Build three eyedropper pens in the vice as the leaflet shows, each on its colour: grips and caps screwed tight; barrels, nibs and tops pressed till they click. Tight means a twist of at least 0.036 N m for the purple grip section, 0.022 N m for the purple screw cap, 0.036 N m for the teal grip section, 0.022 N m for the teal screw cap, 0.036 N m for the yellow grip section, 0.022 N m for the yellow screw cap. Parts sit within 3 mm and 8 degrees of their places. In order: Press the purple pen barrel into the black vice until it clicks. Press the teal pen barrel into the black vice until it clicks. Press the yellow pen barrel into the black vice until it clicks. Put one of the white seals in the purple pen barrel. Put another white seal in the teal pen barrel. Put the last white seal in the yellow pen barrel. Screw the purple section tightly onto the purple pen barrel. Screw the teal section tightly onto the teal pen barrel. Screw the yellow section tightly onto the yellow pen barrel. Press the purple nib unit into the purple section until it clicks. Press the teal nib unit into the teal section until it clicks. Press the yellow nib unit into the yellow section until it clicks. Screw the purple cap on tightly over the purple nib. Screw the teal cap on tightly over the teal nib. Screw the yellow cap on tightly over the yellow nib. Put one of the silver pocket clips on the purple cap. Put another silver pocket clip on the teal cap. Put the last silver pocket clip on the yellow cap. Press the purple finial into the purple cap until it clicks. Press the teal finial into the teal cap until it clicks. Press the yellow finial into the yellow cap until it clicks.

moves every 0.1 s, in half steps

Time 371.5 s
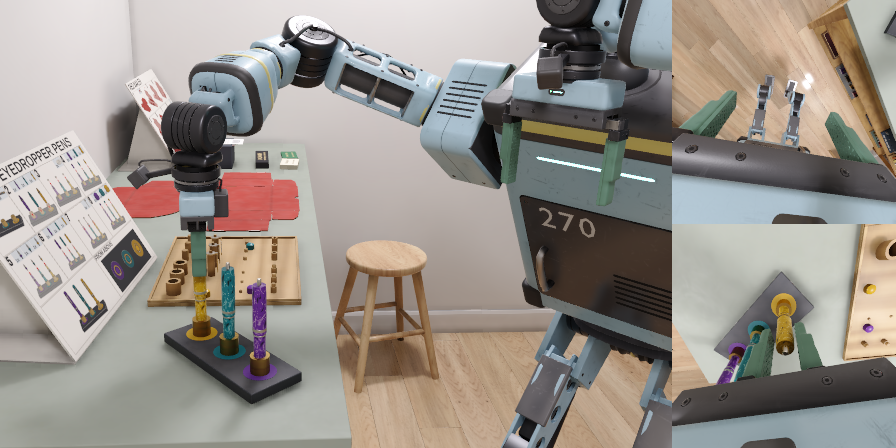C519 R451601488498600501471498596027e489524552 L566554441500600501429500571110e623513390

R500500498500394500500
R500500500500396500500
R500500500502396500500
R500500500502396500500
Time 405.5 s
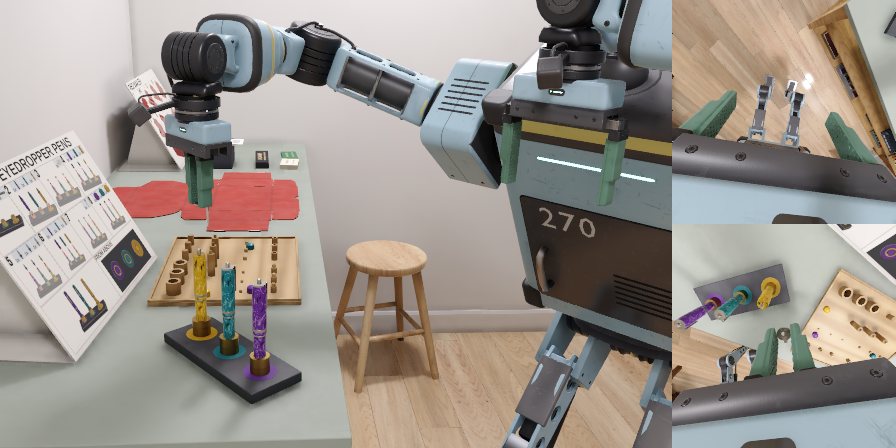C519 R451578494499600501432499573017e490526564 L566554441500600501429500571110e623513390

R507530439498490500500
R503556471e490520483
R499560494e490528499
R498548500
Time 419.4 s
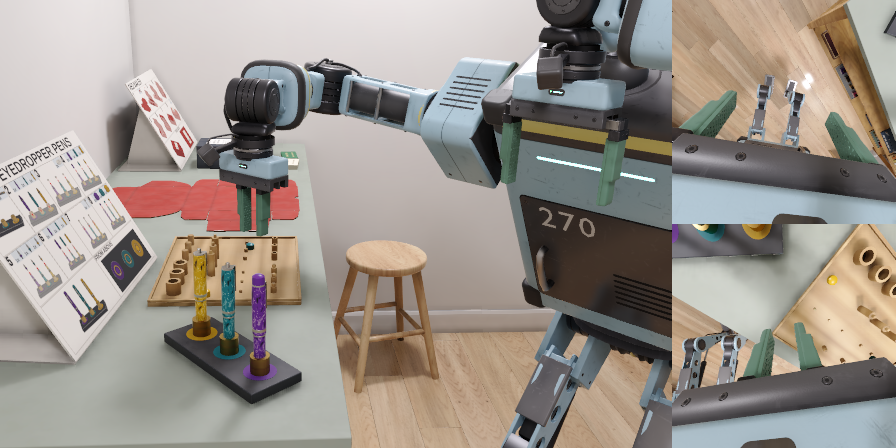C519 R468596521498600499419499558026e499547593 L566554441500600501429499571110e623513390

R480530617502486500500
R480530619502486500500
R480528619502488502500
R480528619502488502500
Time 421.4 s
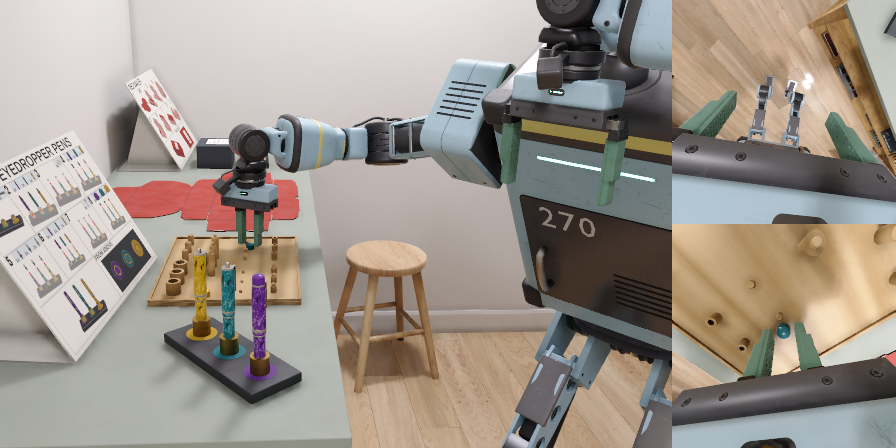C519 R458628589499600501407499537026e531577616 L566554441500600501429500571110e623513390

R500512500
R500506500
hold
hold
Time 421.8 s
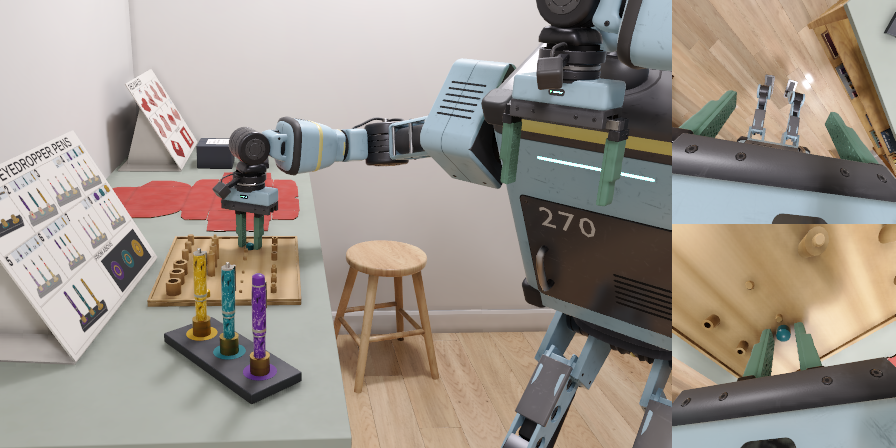C519 R458629590499600501407499537026e531578616 L566554441500600501429500571110e623513390

R500500500500500500474
hold
hold
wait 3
R500496500
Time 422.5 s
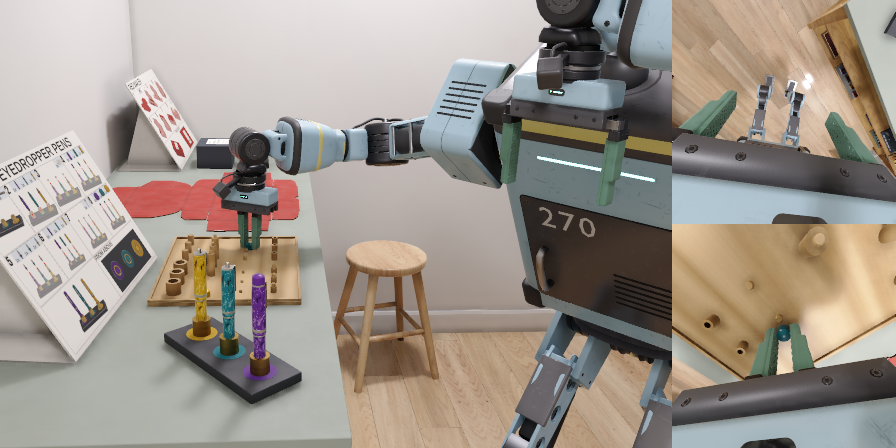C519 R458629590499600501407499537016e531578616 L566554441500600501429500571110e623513390

R500488500
R500472500
R500456496
R501442476
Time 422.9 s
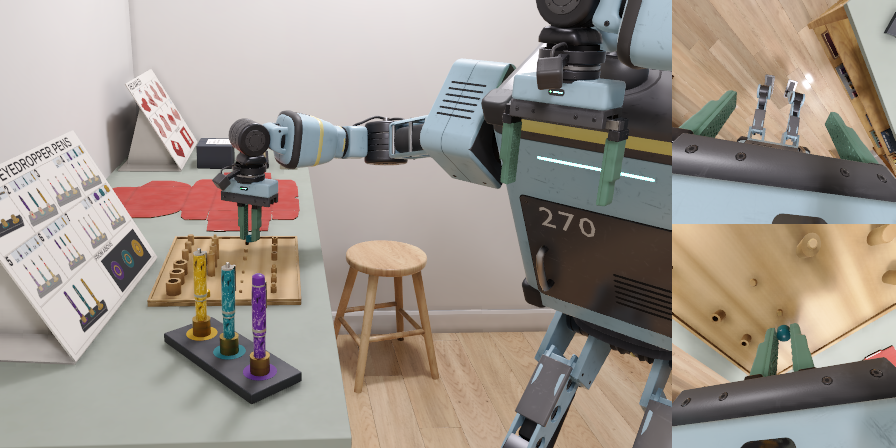C519 R458623589499600501407499537016e531577616 L566554441500600501429500571110e623513390

R504434451500504498500
R505442425502510498500
R506452403500514500500
R507460392500516500500
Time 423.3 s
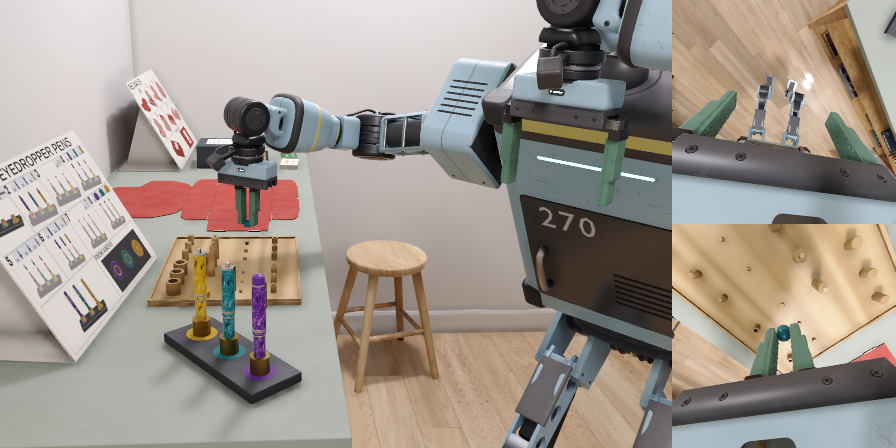C519 R459610573499600501410498543016e523573613 L566554441500600501429500571110e623513390

R507466392500516498500
R507468392498518498500
R507468392498518500500
R507468390498518500500
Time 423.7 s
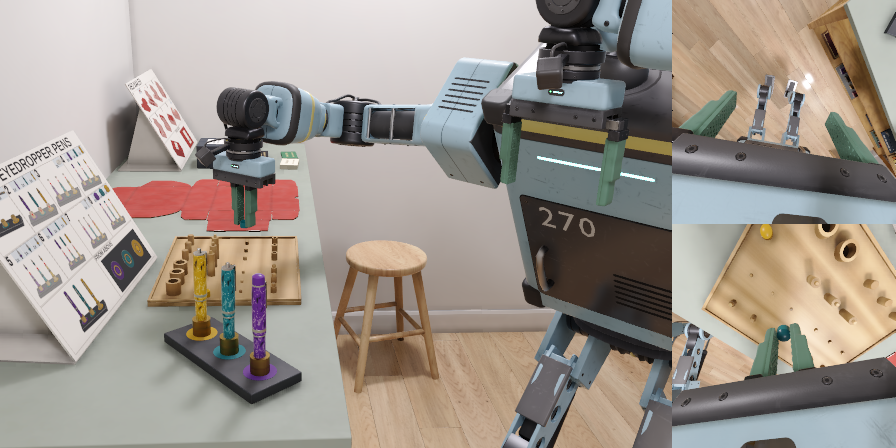C519 R460603549499600501416498555016e511563606 L566554441500600501429500571110e623513390

R507466390498520500500
R507466390498520500500
R507468390500518500500e445432432
R507468390500518500500
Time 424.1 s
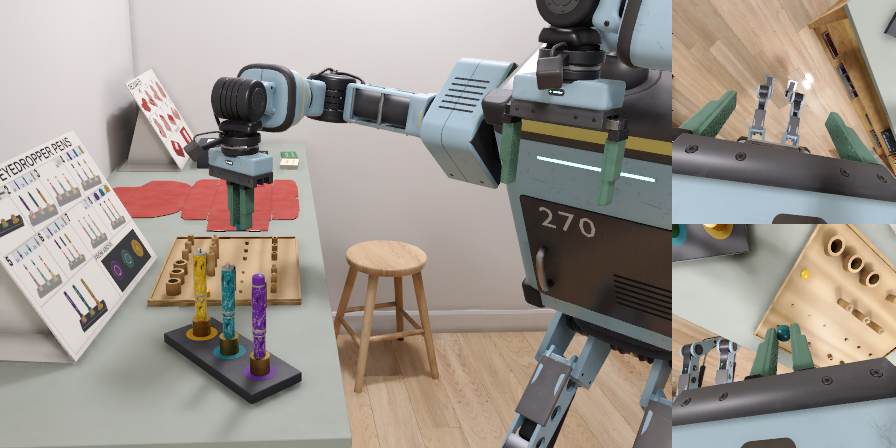C519 R462596525498600501425498566016e499548592 L566554441500600501429500571110e623513390

R507470390498518500500
R505466391498518500500
R505468391498518500500
R504470389498518500500
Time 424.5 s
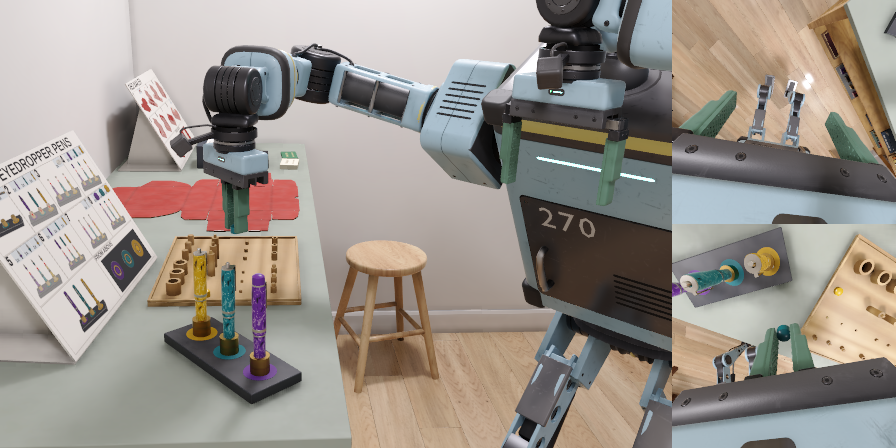C519 R463589500499600501435498576016e490535573 L566554441500600501429500571110e623513390

R505474391498518500500
R505484395498514502500
R505500409500508502500e491486414
R503516441
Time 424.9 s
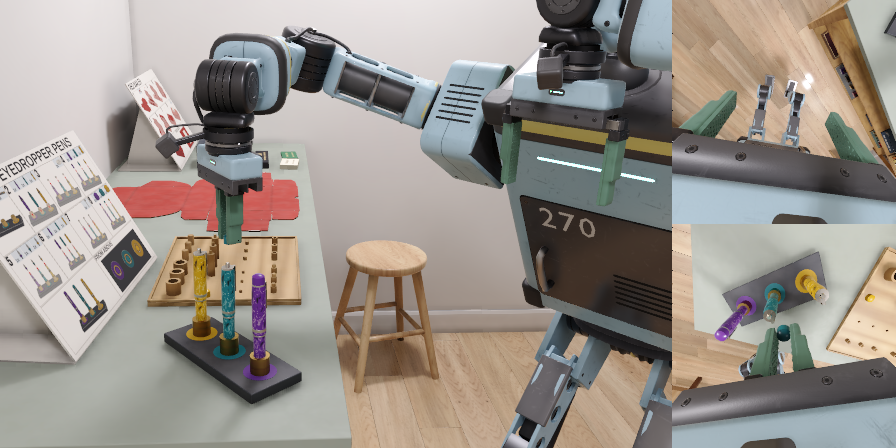C519 R465586477498600501443498582016e487528551 L566554441500600501429500571110e623513390

R501528474498502500500
R499522494
hold
hold
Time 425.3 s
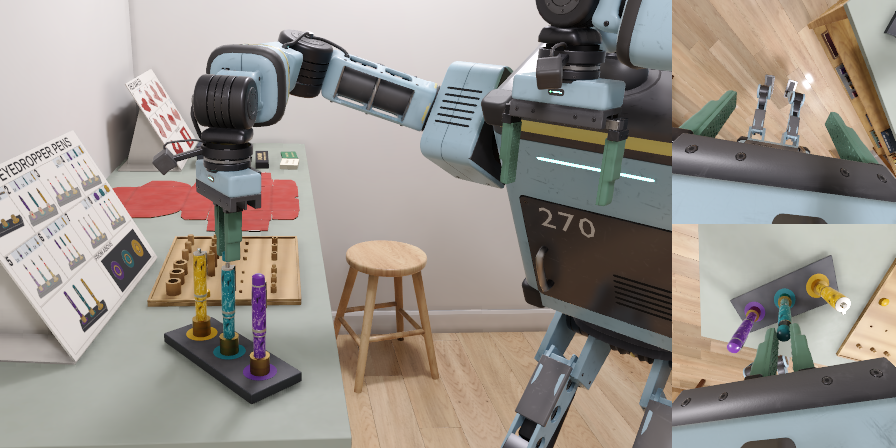C519 R465590474498600500444499583016e487529548 L566554441500600501429500571110e623513390

hold
R498500500
R498502502
R498504502
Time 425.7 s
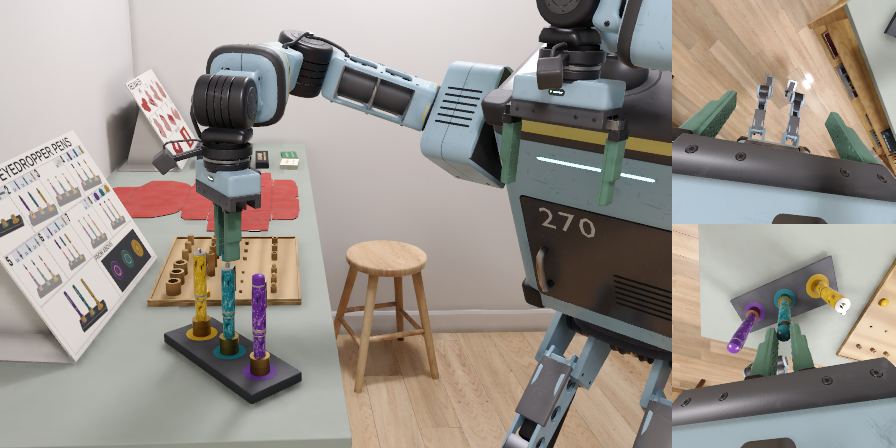C519 R465590474498600500444499583016e487529549 L566554441500600501429500571110e623513390

hold
R500506500
R500510500
hold
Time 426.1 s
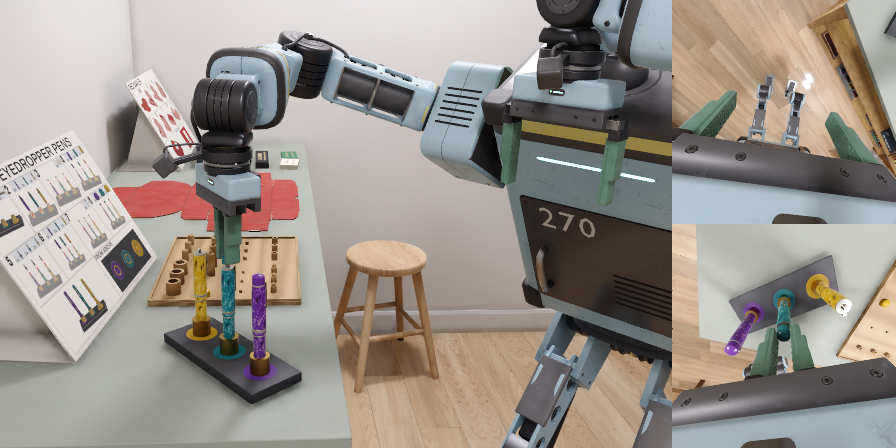C519 R464592474498600500444499583016e487529549 L566554441500600501429500571110e623513390

hold
R500500500
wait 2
R500508500500500498500
R500514500
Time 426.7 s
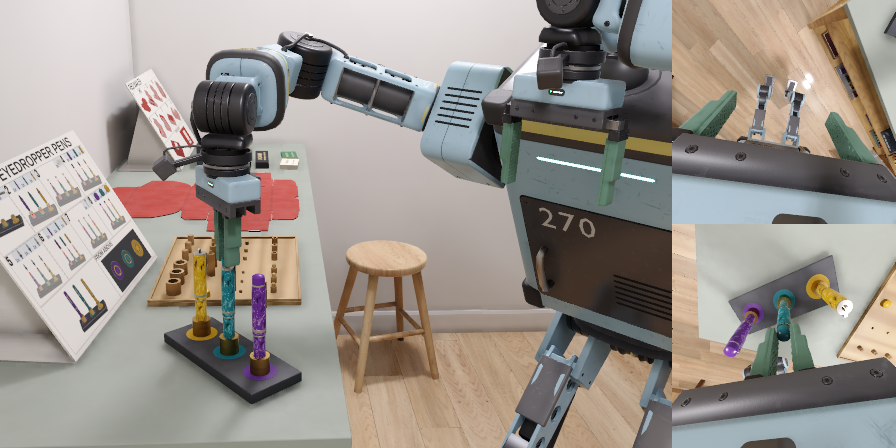C519 R464593474498600500444499583016e487530549 L566554441500600501429500571110e623513390

R500518500
R500522502
R498522502
R498520502
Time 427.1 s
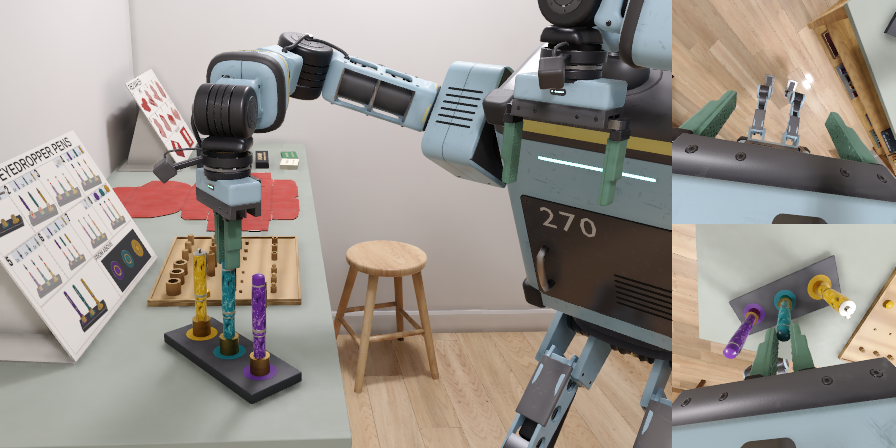C519 R465593474498600499444500583016e486530549 L566554441500600501429500571110e623513390

R498512502
R498504502
R498500502502500498500
R498496500
